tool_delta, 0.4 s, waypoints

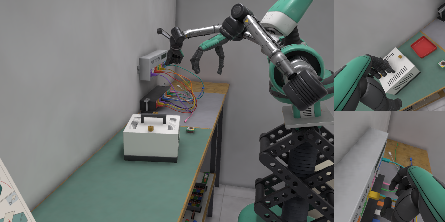R 9 328 1834, -36 92 12, 36 2 93, 8, tips 18 31 106, 18 63 108, 6 44 72, -10 40 66, -21 39 59. L 151 230 1211, 0 100 0, 97 0 -26, 61, tips 15 -9 125, 21 -85 126, 4 -85 125, -12 -86 122, -27 -87 110. Base. Camera 538, 0 30 95, 100 -1 0

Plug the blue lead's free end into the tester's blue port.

R499500498499502499499t500500500i500500500m500500501r500500499l501500499 L500500501500500500501t500500500i500501500m500500500r500500500l500500500 B500500500
